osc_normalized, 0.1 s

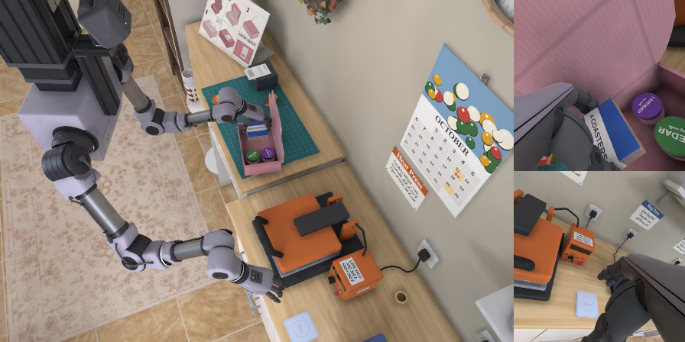R 592 -425 225, 0 0 -100, 100 0 0, 96, tips 15 -12 123, 26 105 124, 5 106 125, -16 106 122, -40 102 103. L 523 285 110, 0 0 -100, -98 -21 0, 84, tips 16 1 125, 25 -98 126, 5 -98 125, -12 -43 56, -28 -40 51. Base. Camera 641 -839 1497, -6 55 -83, 100 7 -3

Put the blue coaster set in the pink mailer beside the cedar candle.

[0.000, 0.000, 0.000, 0.000, 0.000, 0.000, -1.00, 0.000, 0.000, 0.000, 0.000, 0.000, 0.000, 0.000, 0.000, 0.000, 0.000, 0.000, 0.000, 0.000, 0.000, 0.000, 0.000, -0.001, -0.020, 0.000, 0.000, 0.007, -0.44, 0.000, 0.000, 0.000, 0.000, 0.000, 0.000, 0.000, 0.000, 0.000, 0.000, 0.000, 0.000, 0.000, 0.000, 0.000, 0.000, 0.000, 0.000]
